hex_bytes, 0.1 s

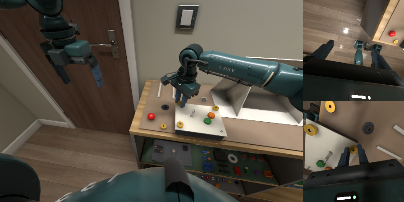R 126 365 369, 0 100 -1, -51 1 86, 24. L -226 222 324, 0 100 0, 99 0 -16, 110. Base. Camera 438, 0 69 72, 100 0 0

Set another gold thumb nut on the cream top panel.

8008008007FD800A8FD4D800800800800800800000800800800
